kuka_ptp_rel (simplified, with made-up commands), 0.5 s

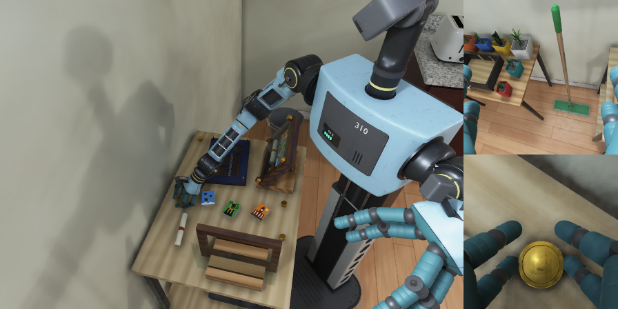R joints 2 41 -30 68 -162 18 -53, 484 -410 27, 64 -6 -77, -11 -99 -1, 26, tips 19 -23 130, 19 19 129, -19 28 131, -19 -28 131. L joints 15 92 38 126 -76 80 -82, 414 289 706, 77 -26 -58, -47 -85 -24, 112, tips 19 66 131, 19 -66 131, -19 -66 131, -19 66 131. Torso joints 890. Base. Camera 635 346 1089, -33 -60 -73, -87 49 -2

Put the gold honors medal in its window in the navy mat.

R: PTP_REL {A1 -3.98, A2 4.05, A3 3.63, A4 8.86, A5 4.65, A6 5.75, A7 -3.66}
R: GRIP(36.2)
R: SET_middle({middle_x 0.0, middle_y -1.2, middle_z 0.5})
R: SET_ring({ring_x 0.0, ring_y 1.0, ring_z 0.2})
L: PTP_REL {A1 0.09, A2 -0.14, A3 0.07, A4 0.06, A5 -0.01, A6 0.17, A7 0.02}
